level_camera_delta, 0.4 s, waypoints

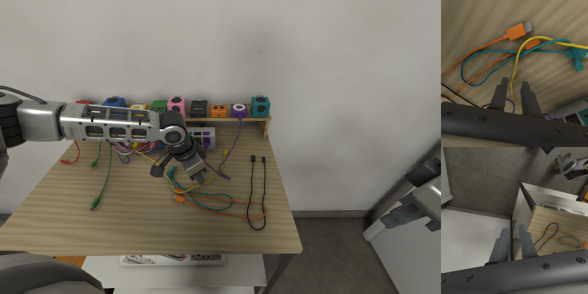R 300 311 165, -8 98 16, -90 0 -44, 19. L -66 460 375, 20 97 12, -51 0 86, 24. Base. Head 25 42. Camera 505, 0 67 74, 100 0 0

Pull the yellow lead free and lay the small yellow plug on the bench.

R500500500 L503536500500500500492 B500500500
